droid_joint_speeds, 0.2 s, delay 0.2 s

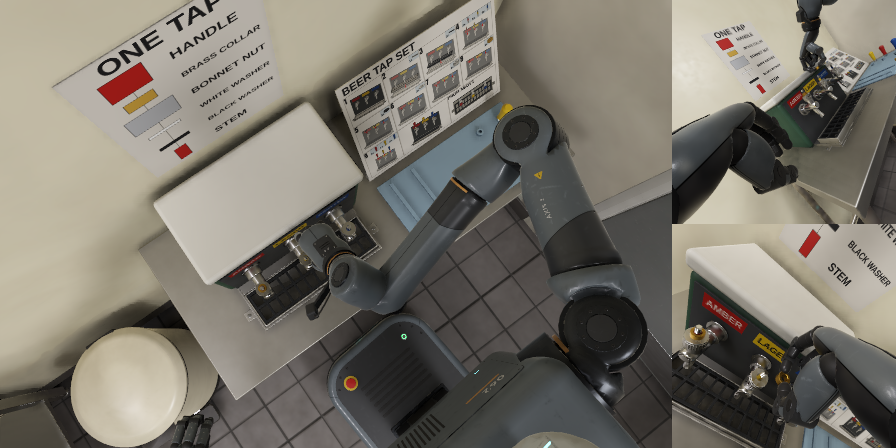R joints 69 47 -102 126 23 -80 117, 457 -25 1026, 0 0 -100, 100 -9 0, 4, tips 17 32 107, 25 59 109, 6 45 64, -13 42 57. L joints -40 41 9 92 -49 58 69, 330 372 976, 37 -39 -84, -61 59 -53, 22, tips 17 -27 123, 25 -66 124, 6 -66 125, -14 -66 121. Torso joints 843. Base. Camera 316 44 2107, 15 -13 -98, -65 -76 0

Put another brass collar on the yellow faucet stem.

[-0.02, -0.08, 0.00, -0.10, -0.01, 0.02, 0.00, 1.00, 0.000, 0.000, 0.000, 0.000, 0.000, 0.000, 0.000, 0.000, 0.000, 0.000, 0.000, 0.000, 0.00, 0.00, 0.00, -0.01, 0.00, 0.00, -0.01, 0.77, 0.000, 0.000, 0.000, 0.000, 0.000, 0.000, 0.000, 0.000, 0.000, 0.000, 0.000, 0.000, 0.002, 0.000, 0.000, 0.00]
